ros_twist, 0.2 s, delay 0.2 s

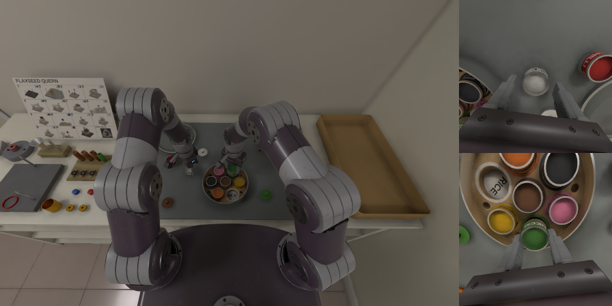R 436 -17 73, 0 0 -100, 51 86 0, 46. L 448 180 57, 0 0 -100, 77 63 0, 68. Base. Head 0 55. Camera 16 1 791, 57 0 -82, 0 -100 0

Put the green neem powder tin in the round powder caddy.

right_twist: {linear: {x: 0.001, y: -0.003, z: -0.035}, angular: {x: 0.00, y: 0.00, z: 0.00}}
right_gripper: {position: 0.037}
left_twist: {linear: {x: 0.003, y: 0.004, z: -0.001}, angular: {x: 0.00, y: 0.00, z: 0.00}}
left_gripper: {position: 0.068}
cmd_vel: {linear: {x: 0.000, y: 0.000}, angular: {z: 0.00}}
head: {pan: 0.00, tilt: 0.00}
